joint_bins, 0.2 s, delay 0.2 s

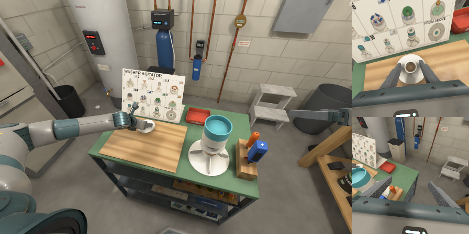R joints 28 51 3 125 -113 87 15, 611 -362 346, 69 35 -63, 37 -92 -11, 128. L joints 47 59 -74 108 -152 49 58, 662 347 40, 64 -8 -76, -13 -99 0, 64. Torso joints 818. Base. Camera 134 20 705, 68 17 -72, 24 -97 0

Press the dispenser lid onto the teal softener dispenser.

128 128 128 128 128 128 128 255 128 128 128 127 129 128 127 47 128 128 128 128
